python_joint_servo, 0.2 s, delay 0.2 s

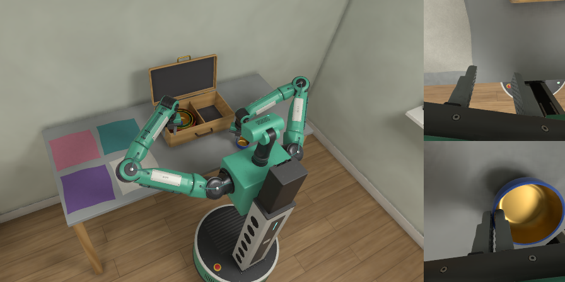R joints 126 37 -119 134 -73 67 -50, 391 -136 838, 0 0 -100, -70 -71 0, 4. L joints 131 60 -98 115 120 -106 43, 443 300 1045, 1 -1 -100, -25 -97 0, 46. Torso joints 442. Base. Camera -589 790 2293, 53 -40 -75, -50 -86 11
right.servo_j([2.192, 0.650, -2.085, 2.334, -1.276, 1.169, -0.867])
right.gripper.move(0.004)
left.servo_j([2.284, 1.056, -1.707, 2.007, 2.096, -1.847, 0.748])
left.gripper.move(0.046)
torso.move(0.442)
base.move(0.000, 0.000, 0.000)

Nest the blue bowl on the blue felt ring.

right.servo_j([2.225, 0.669, -2.046, 2.331, -1.220, 1.205, -0.887])
right.gripper.move(0.000)
